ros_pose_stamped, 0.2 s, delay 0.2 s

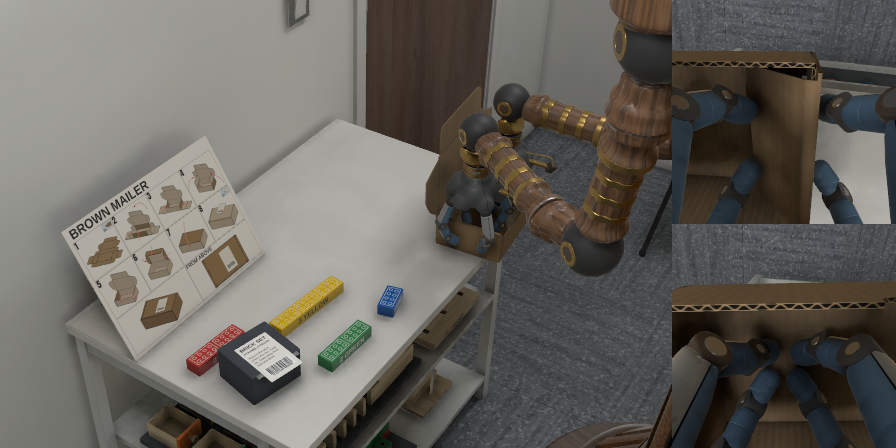R 599 -111 21, 0 0 -100, 46 89 0, 18, tips 0 -19 179, 20 2 179, -2 19 178, -20 1 179. L 550 41 43, 2 -8 -100, -89 44 -6, 70, tips 0 47 177, 44 0 177, 1 -43 177, -47 1 177. Base. Camera -609 1475 1445, 60 -53 -60, -67 -75 -1
right_pose: {position: {x: 0.5989, y: -0.1110, z: 0.0208}, orientation: {x: -0.234, y: -0.972, z: 0.002, w: 0.001}}
right_gripper: {position: 0.0179}
right_thumb: {thumb_x: 0.0000, thumb_y: -0.0189, thumb_z: 0.1787}
right_index: {index_x: 0.0198, index_y: 0.0021, index_z: 0.1786}
right_middle: {middle_x: -0.0017, middle_y: 0.0186, middle_z: 0.1785}
right_ring: {ring_x: -0.0196, ring_y: 0.0005, ring_z: 0.1785}
left_pose: {position: {x: 0.5496, y: 0.0414, z: 0.0433}, orientation: {x: 0.526, y: -0.849, z: 0.041, w: 0.011}}
left_gripper: {position: 0.0700}
left_thumb: {thumb_x: 0.0000, thumb_y: 0.0466, thumb_z: 0.1772}
left_index: {index_x: 0.0436, index_y: -0.0004, index_z: 0.1769}
left_middle: {middle_x: 0.0006, middle_y: -0.0429, middle_z: 0.1767}
left_ring: {ring_x: -0.0465, ring_y: 0.0012, ring_z: 0.1771}
base: {forward: 0.0000, left: 0.0000, turn_left: 0.000}

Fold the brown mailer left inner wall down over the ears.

right_pose: {position: {x: 0.5966, y: -0.1116, z: 0.0062}, orientation: {x: -0.234, y: -0.972, z: -0.001, w: 0.000}}
right_gripper: {position: 0.0239}
right_thumb: {thumb_x: 0.0000, thumb_y: -0.0207, thumb_z: 0.1799}
right_index: {index_x: 0.0238, index_y: -0.0024, index_z: 0.1806}
right_middle: {middle_x: -0.0016, middle_y: 0.0226, middle_z: 0.1794}
right_ring: {ring_x: -0.0199, ring_y: -0.0003, ring_z: 0.1787}
left_pose: {position: {x: 0.5525, y: 0.0462, z: 0.0291}, orientation: {x: 0.526, y: -0.850, z: -0.001, w: -0.001}}
left_gripper: {position: 0.0596}
left_thumb: {thumb_x: 0.0000, thumb_y: 0.0412, thumb_z: 0.1764}
left_index: {index_x: 0.0367, index_y: -0.0002, index_z: 0.1759}
left_middle: {middle_x: 0.0002, middle_y: -0.0370, middle_z: 0.1756}
left_ring: {ring_x: -0.0394, ring_y: 0.0001, ring_z: 0.1760}
